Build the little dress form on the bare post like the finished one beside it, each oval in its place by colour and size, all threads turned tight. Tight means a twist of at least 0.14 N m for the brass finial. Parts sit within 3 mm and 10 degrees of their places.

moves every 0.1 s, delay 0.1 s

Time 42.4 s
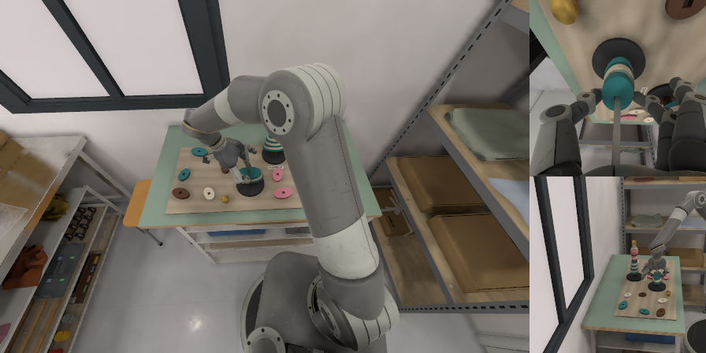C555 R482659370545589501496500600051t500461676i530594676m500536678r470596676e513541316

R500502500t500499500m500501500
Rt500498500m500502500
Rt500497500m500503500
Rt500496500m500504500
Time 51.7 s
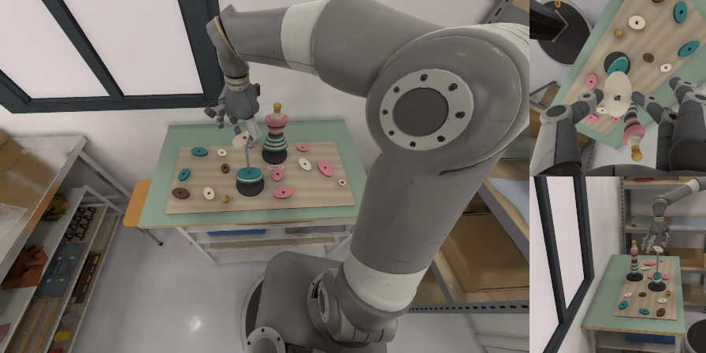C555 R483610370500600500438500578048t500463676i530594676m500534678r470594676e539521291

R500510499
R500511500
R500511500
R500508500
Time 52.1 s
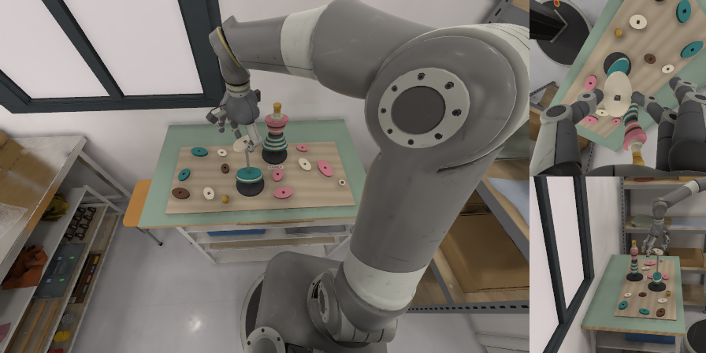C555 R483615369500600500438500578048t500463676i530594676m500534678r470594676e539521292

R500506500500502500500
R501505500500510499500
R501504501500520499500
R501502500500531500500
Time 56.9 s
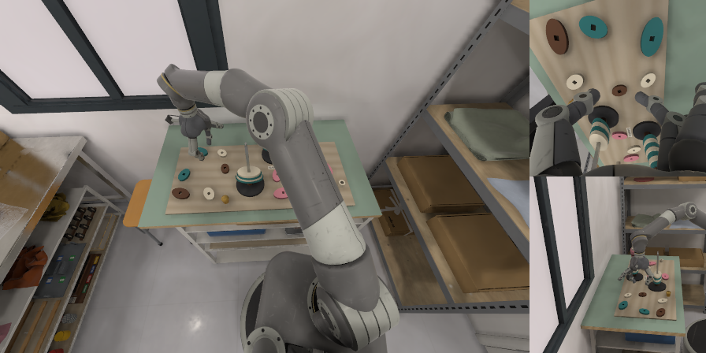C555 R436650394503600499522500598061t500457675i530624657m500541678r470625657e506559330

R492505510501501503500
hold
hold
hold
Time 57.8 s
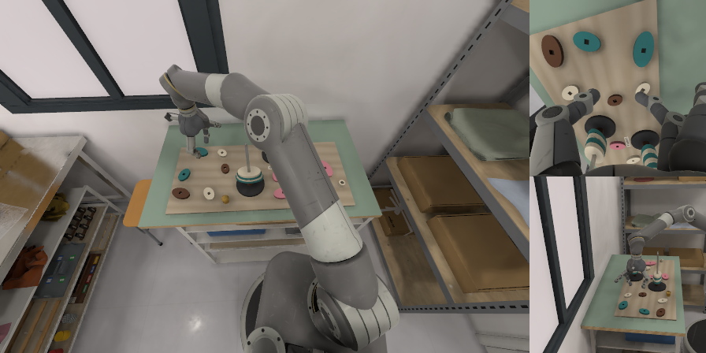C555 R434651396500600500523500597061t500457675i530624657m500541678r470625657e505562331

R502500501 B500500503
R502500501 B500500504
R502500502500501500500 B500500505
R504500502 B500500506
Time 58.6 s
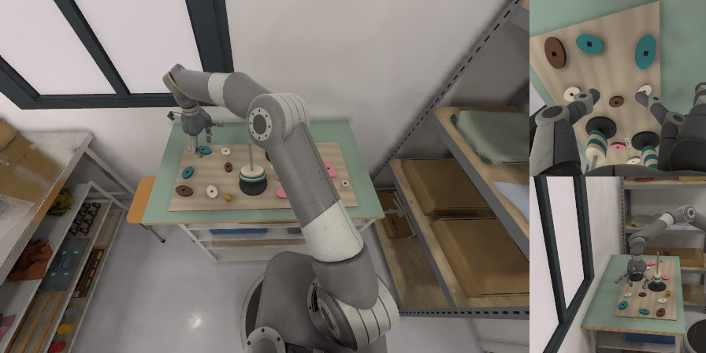C555 R437651398500600500524500597061t500457675i530624657m500541678r470625657e506562331

R508500504 B500500508
R507500504500501500500 B500500509
R508500505500502500500 B500500509
R510500506 B500500510
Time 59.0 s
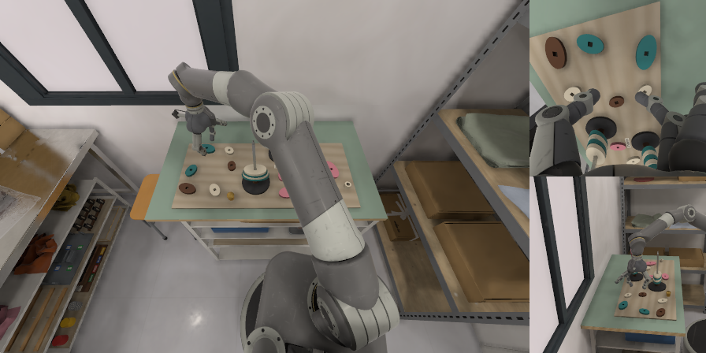C555 R440651400500600500526500596061t500457675i530624657m500541678r470625657e508561332

R511499507500502500500 B500500511
R511499506500502500500 B500500511
R511500506500502500500 B500500511
R513500507500502500500 B500500512
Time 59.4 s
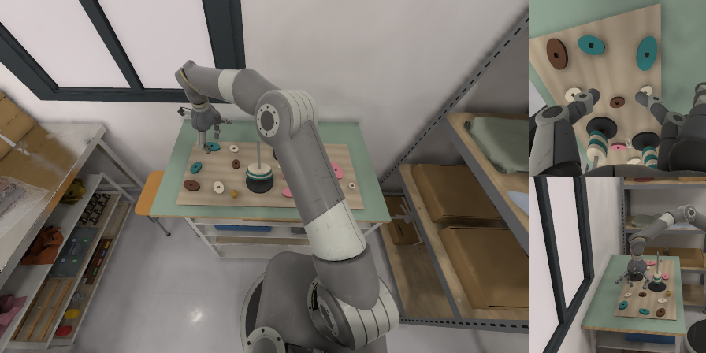C555 R444651403500600500529500596061t500457675i530624657m500541678r470625657e510561333

R514500508500502500500e509501504 B500500513
R514500508500502500500e509501504 B500500514
R514500507500503500500e508500503 B500500514
R515500508500503500500 B500500514
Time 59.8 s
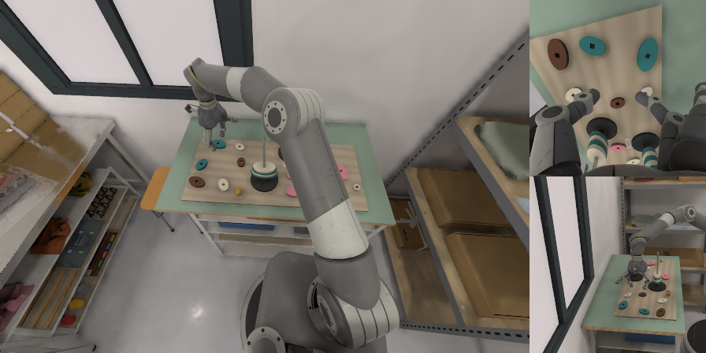C555 R450651406500600500532500595061t500457675i530624657m500541678r470625657e514561334

R517500508500503500500 B500500515
R517500509500503500500 B500500516
R517500508500503500500 B500500516
R518500509500503500500 B500500516
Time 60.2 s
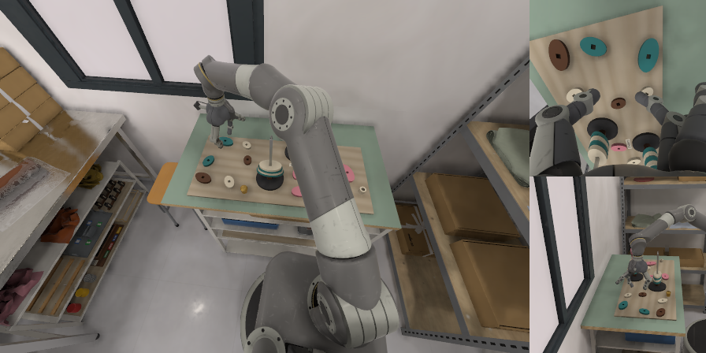C555 R457651410500600500537500593061t500457675i530624657m500541678r470625657e518560335

R520500510500503500500 B500500517
R520499509500503500500 B500500518
R520499508500503500500 B500500518
R521499508500504500500 B500500518
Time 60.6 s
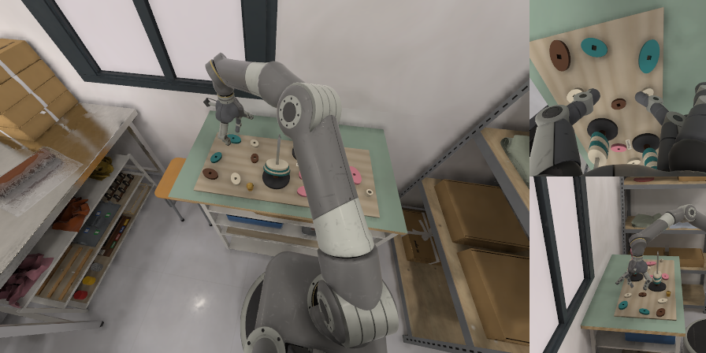C555 R465651414500600500541501591061t500457675i530624657m500541678r470625657e522560336

R522500509500504500500 B500500518
R523500509500503499500 B500500519
R522500508500503499500 B500500520
R523500508500504500500 B500500520
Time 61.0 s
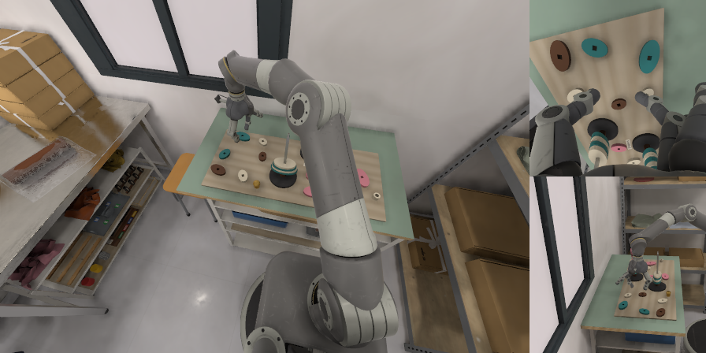C555 R476651418500600500547500589061t500457675i530624657m500541678r470625657e526559337

R525500508500504500500 B500500520
R526500508500504500500 B500500521
R525500507500504500500 B500500522
R525500507500504500500 B500500522
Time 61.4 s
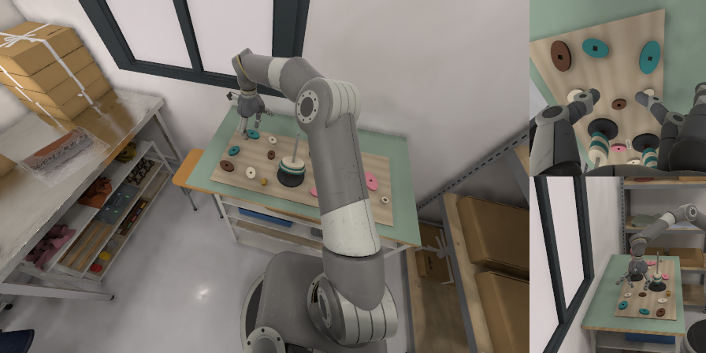C555 R486651422500600500551500586061t500457675i530624657m500541678r470625657e531558337

R527500507500504500500 B500500522
R528500507500504500500e516499501 B500500522
R529499507500505500500 B500500522
R529500506500505500500 B500500522
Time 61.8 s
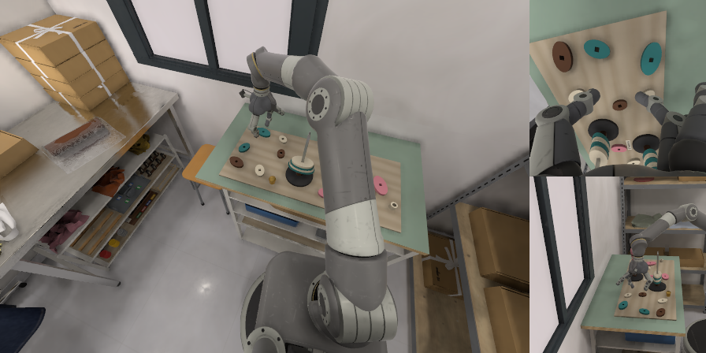C555 R498651425500600500557500582061t500457675i530624657m500541678r470625657e537558338

R528500505500504500500 B500500523
R529500505500504500500 B500500524
R529499505500505500500 B500500524
R530500504500505499500 B500500523
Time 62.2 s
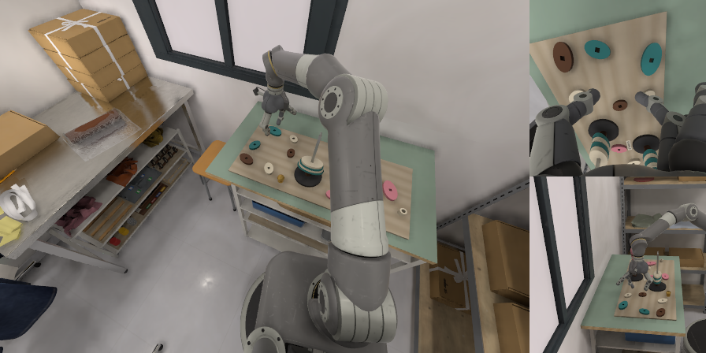C555 R512651428499600500563501578061t500457675i530624657m500541678r470625657e543557337

R531500503500505499500 B500500523
R531500503500505500500 B500500524
R531499503500504500500 B500500525
R531500502500504500500 B500500525
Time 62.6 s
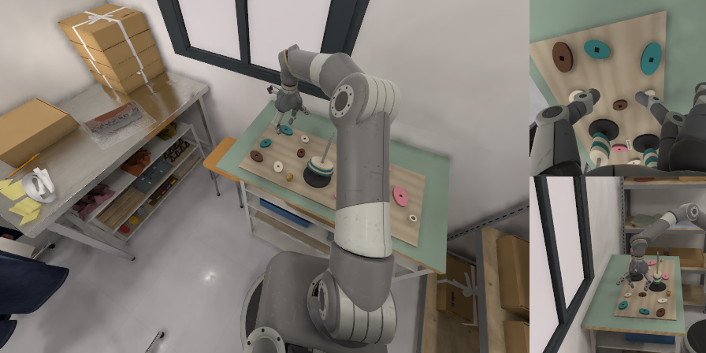C555 R524651429500600500568500573061t500457675i530624657m500541678r470625657e548557337

R531500501500505500500 B500500524
R533500501500505500500e517499497 B500500524
R533499500500505500500e517499497 B500500525
R532500499500505500500e514499497 B500500525
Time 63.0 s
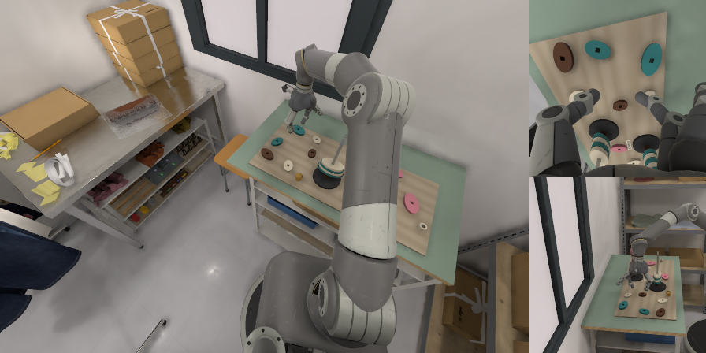C555 R538651430500600500573500568061t500457675i530624657m500541678r470625657e555556336

R531500499500505500500e513500497 B500500525
R532500499500505500500 B500500525
R533500498500505500500 B500500525
R533500497500505500500 B500500525
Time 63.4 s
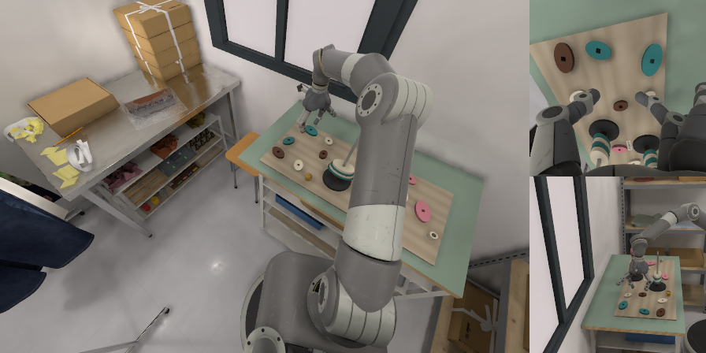C555 R553651430500600500578501562061t500457675i530624657m500541678r470625657e561556335

R532500496500505499500 B500500525
R532500496500505499500 B500500525
R533500495500505500500 B500500525
R532500495500505500500 B500500525
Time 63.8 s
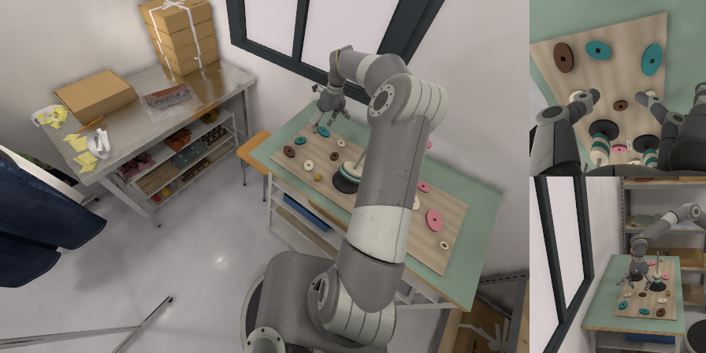C555 R567651428500600500583500556061t500457675i530624657m500541678r470625657e566555333

R532499494500505500500 B500500524
R532499494500505500500 B500500524
R533500493500505500500 B500500525
R531500492500505500500e515500494 B500500525
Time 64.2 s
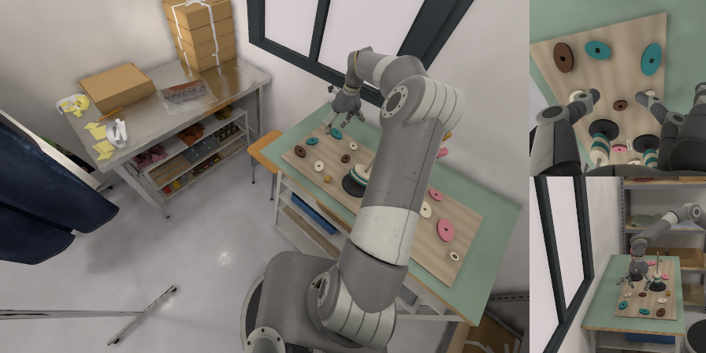C555 R582651426500600500587500549061t500457675i530624657m500541678r470625657e572555331

R529500492500505500500 B500500524
R531500491500505500500 B500500524
R531500490500505500500 B500500524
R530500490500504499500 B500500524
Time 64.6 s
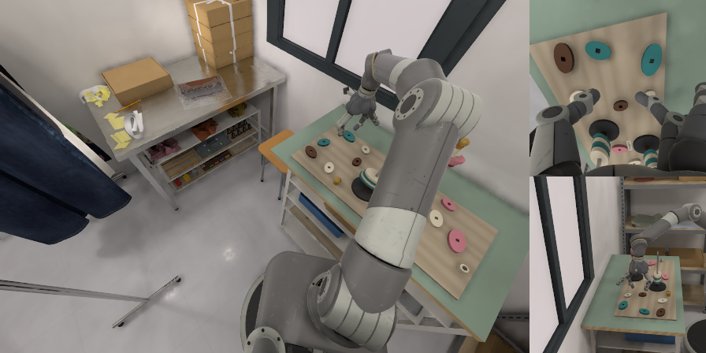C555 R596651422499600500591501542061t500457675i530624657m500541678r470625657e578555328

R529500490500504499500 B500500524
R528500489500505500500 B500500523
R529499488500505500500 B500500523
R529499488500505500500 B500500523
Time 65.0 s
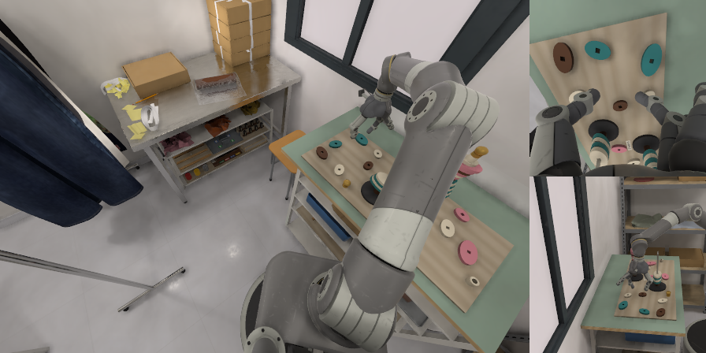C555 R610651416500600500594500535061t500457675i530624657m500541678r470625657e583555325

R528500488500505500500 B500500523
R527500488500504500500 B500500522
R527500487500504500500 B500500522
R526500487500505500500e513501492 B500500522
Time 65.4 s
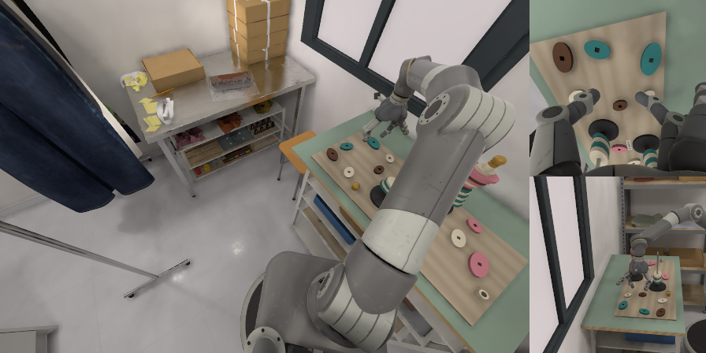C555 R621651412500600500596500529061t500457675i530624657m500541678r470625657e587555323

R525500487500505500500 B500500521
R525500486500504500500 B500500521
R525500486500504500500 B500500521
R523500486500504500500 B500500520
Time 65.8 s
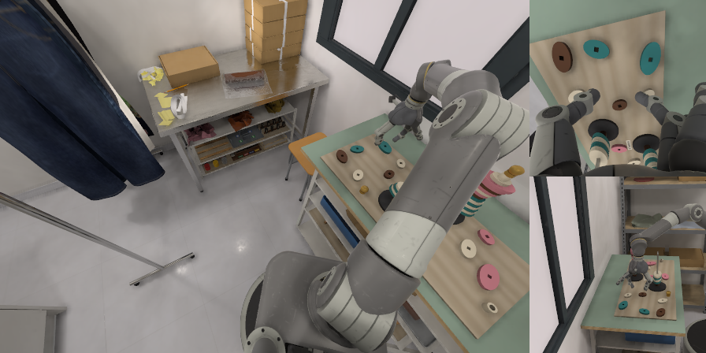C555 R633651406500600500598500522061t500457675i530624657m500541678r470625657e592555320

R522500486500504500500 B500500520
R523500485500504499500 B500500520
R522500486500504499500 B500500519
R521500486499504500500 B500500518
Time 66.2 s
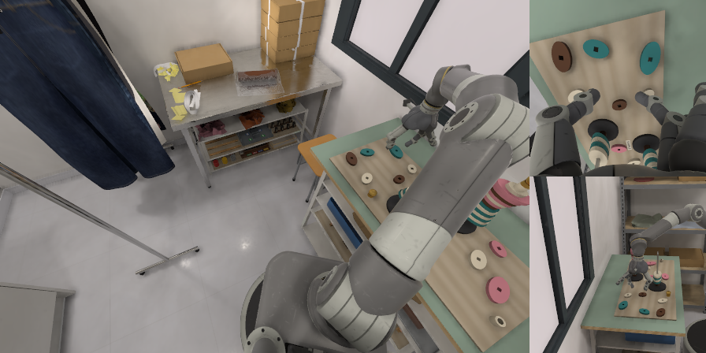C555 R643651400500600500599500516061t500457675i530624657m500541678r470625657e596555317

R521500485499504500500 B500500518
R520500485500504500500 B500500518
R519499486500504500500 B500500517
R518500487500503500500 B500500517
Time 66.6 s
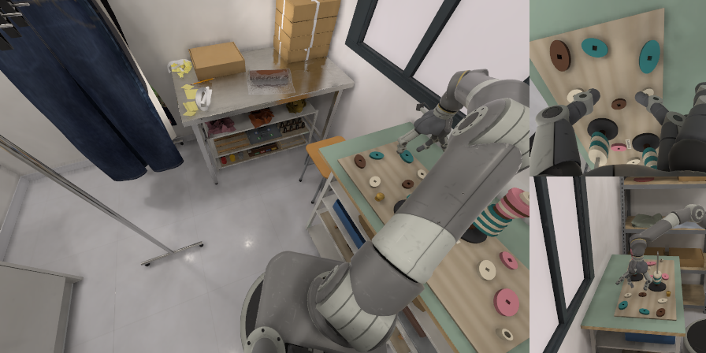C555 R652651393500600500600500509061t500457675i530624657m500541678r470625657e599556314

R517501487500503500500 B500500516
R517500486500503500500 B500500516
R517499485500503500500 B500500515
R515500486500504500500 B500500515
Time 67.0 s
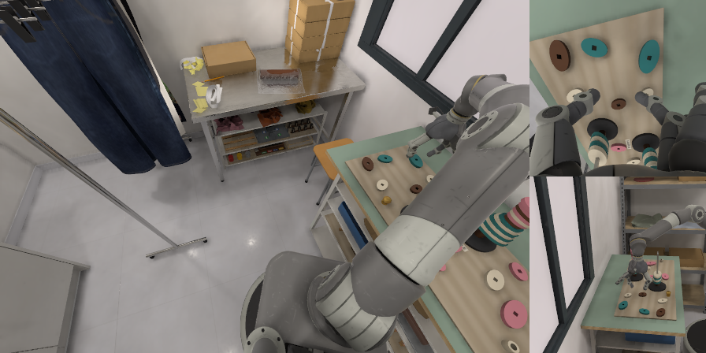C555 R660651387500600500600500505061t500457675i530624657m500541678r470625657e602556312

R515500487500504500500 B500500514
R514500488500503500500 B500500514
R514500487500503500500e508501492 B500500513
R513500487e507501492 B500500513
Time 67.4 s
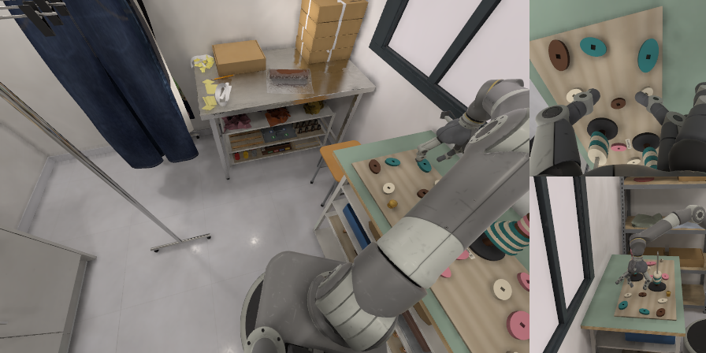C555 R667651381500600500600500499061t500457675i530624657m500541678r470625657e605557309

R512499488500502500500e505501494 B500500512
R511499489500503500500 B500500511
R511500489500503500500 B500500511
R511500489500502500500 B500500510
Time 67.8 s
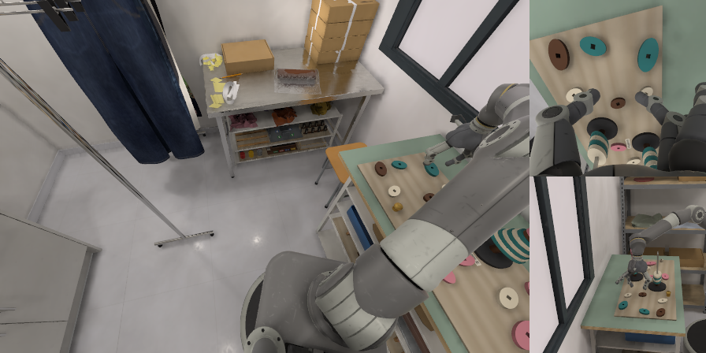C555 R673651376500600500600500495061t500457675i530624657m500541678r470625657e607557306

R510500490500502500500 B500500509
R509500490500502499500 B500500509
R509500491500502499500 B500500509
R507499492500502500500 B500500508
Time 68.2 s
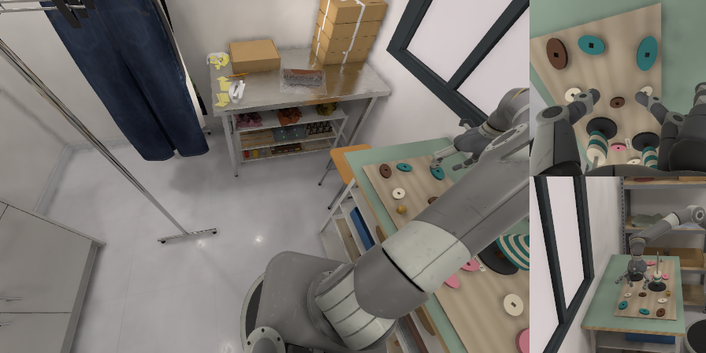C555 R677651371500600500600500492061t500457675i530624657m500541678r470625657e609557304

R507500492 B500500507
R507500492500501500500 B500500506
R507500493500502500500 B500500506
R506499494 B500500505
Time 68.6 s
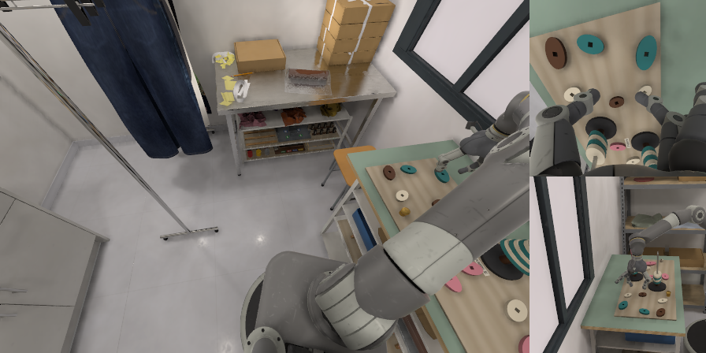C555 R681651367500600500599500490061t500457675i530624657m500541678r470625657e610557303

R504500494500501500500 B500500505
R504500494500501500500 B500500504
R504500495500501500500 B500500503
R504500496500501500500 B500500502
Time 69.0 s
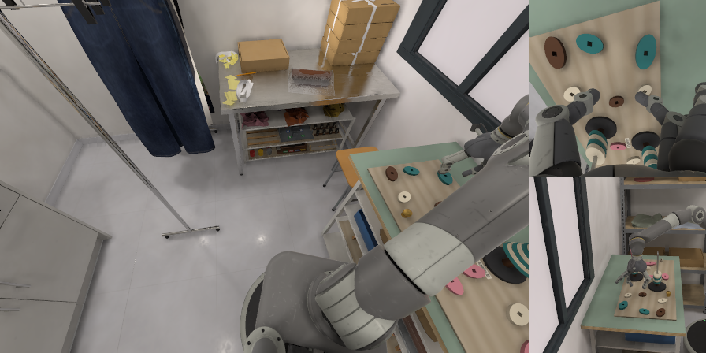C555 R683651365500600500599500488061t500457675i530624657m500541678r470625657e611557302

R503500497 B500500502
R502500497
R501500498
hold
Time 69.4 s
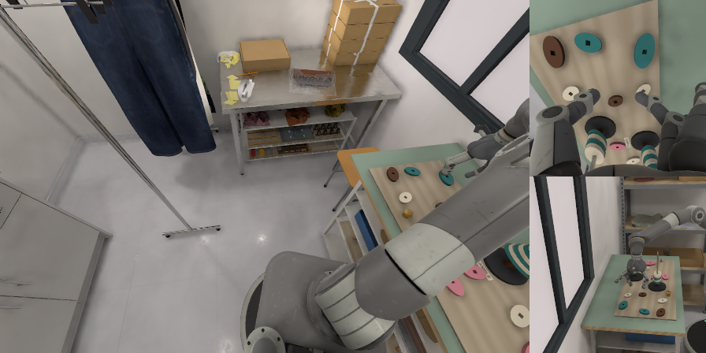C555 R684651363500600500599500487061t500457675i530624657m500541678r470625657e611558301

hold
R499499501 B500500498
R498500501 B501500496
R498500501 B501500494
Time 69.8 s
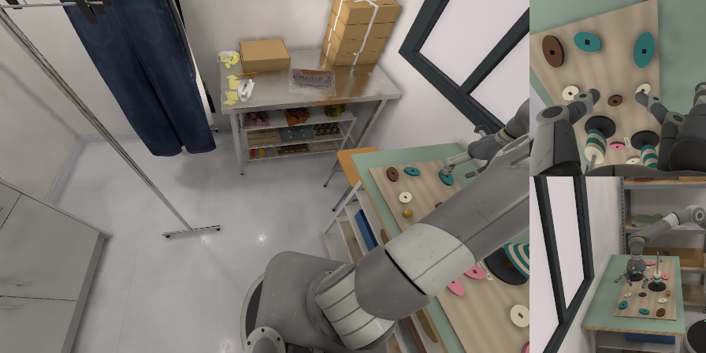C555 R684651363500600500599500487061t500457675i530624657m500541678r470625657e611558301

R498500502 B501500493
R496499503500499500500 B501500493
R494500505 B501500492
R493500507500499500500 B501500491
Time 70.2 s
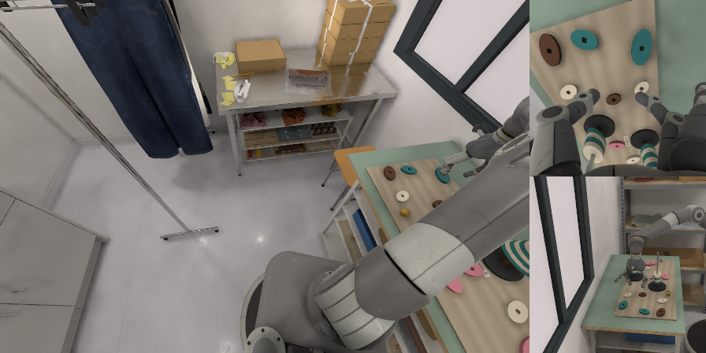C555 R683651364500600500599500488061t500457675i530624657m500541678r470625657e611557302

R493500506500498500500 B501500489
R492500506500498500500 B501500488
R491500508500498500500 B502500487
R489500510500498500500 B502500487
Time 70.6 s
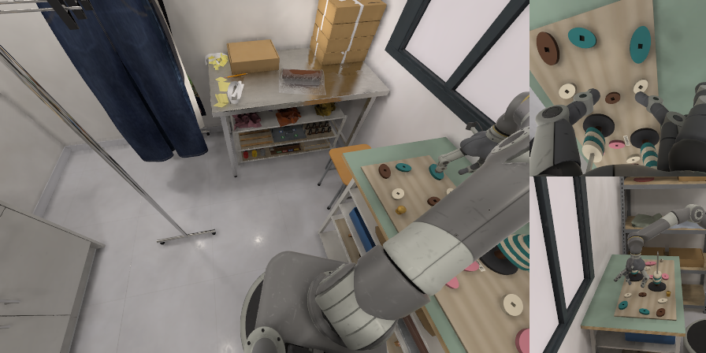C555 R679651367500600500599500490061t500457675i530624657m500541678r470625657e609556303

R488500511500497500500 B502500486
R487500510500497500500 B502500485
R487499510500497500500 B502500483
R486500512500497500500 B502500483
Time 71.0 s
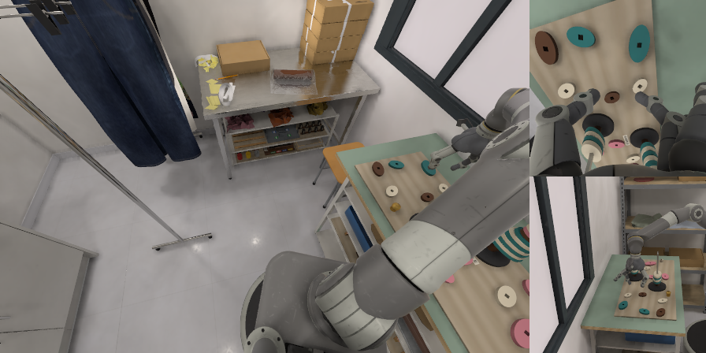C555 R674651372500600500600500494061t500457675i530624657m500541678r470625657e607555305

R485500512500497500500 B502500482
R483500513500497500500 B503500481
R483499513500497500500 B503500480
R482500514500496500500e496498503 B503500480
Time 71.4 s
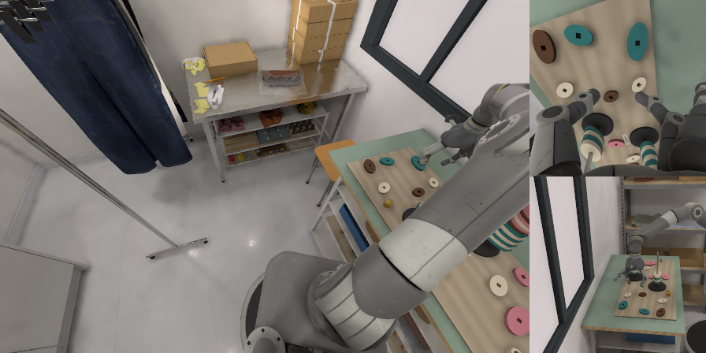C555 R667651378500600500600500499061t500457675i530624657m500541678r470625657e604554307

R481500514500496500500 B502500480
R480500514500496500500 B503500479
R478500514500496500500 B503500478
R478500514500496501500 B503500477
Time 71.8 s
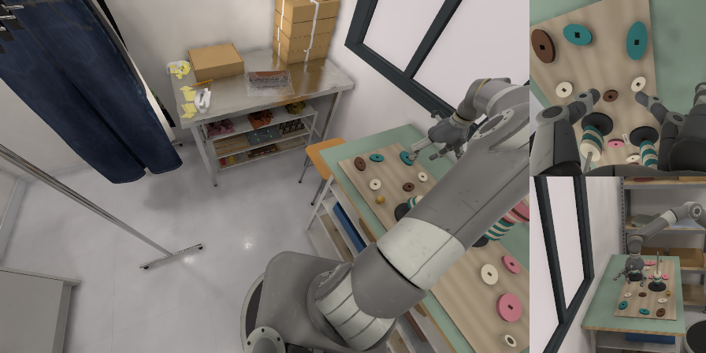C555 R658651384500600500600500505061t500457675i530624657m500541678r470625657e601553309

R478500514500496501500 B503500477
R478499514500496500500 B503500477
R476500514500495500500 B503500476
R475500514500495500500 B503500476
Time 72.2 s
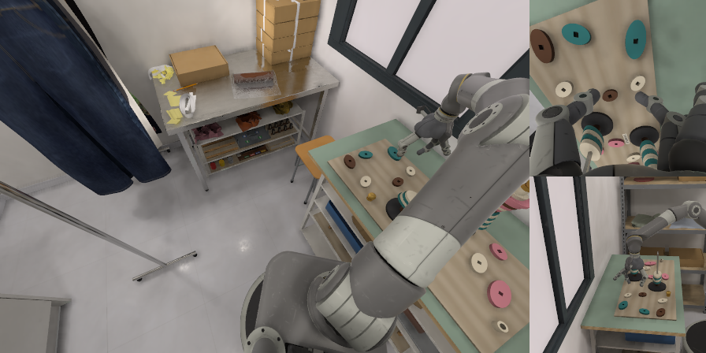C555 R648651390500600500599500512061t500457675i530624657m500541678r470625657e597552311

R475500513500495500500 B503500476
R474500514500495500500 B503500476
R473500513500495500500 B503500475
R473500513500495500500 B503500475
